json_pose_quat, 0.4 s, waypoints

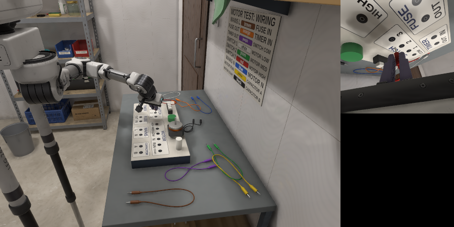R 615 277 104, 19 55 -81, -90 43 8, 10. Base. Camera 583 -718 636, 10 86 -50, 99 -12 -1
{"arm": {"position": [0.615, 0.277, 0.104], "rotation": [0.235, -0.496, 0.813, 0.193], "gripper": 0.010}, "base": [0.000, 0.000, 0.000]}

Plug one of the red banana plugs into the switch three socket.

{"arm": {"position": [0.615, 0.277, 0.099], "gripper": 0.000}}
